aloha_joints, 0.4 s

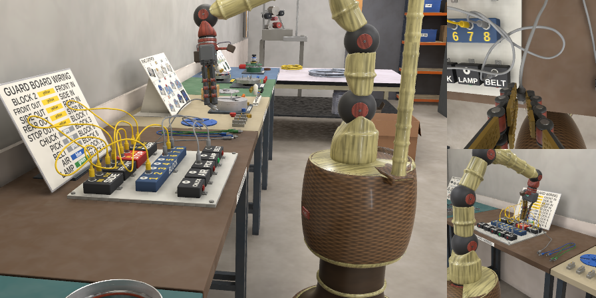R joints 18 0 21 90 12 73 -4, 522 -105 1045, -2 21 -98, -31 -93 -20, 12. Torso joints 89. Base. Camera 851 1497 1322, -22 -94 -27, -97 23 1
[0.322, 0.005, 0.374, 1.579, 0.208, 1.277, -0.077, 0.09, 0.089, 0.000, 0.000, 0.000]

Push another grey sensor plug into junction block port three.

[0.089, -0.092, 0.400, 1.637, 0.127, 0.968, 0.178, 0.00, 0.089, 0.000, 0.000, 0.000]
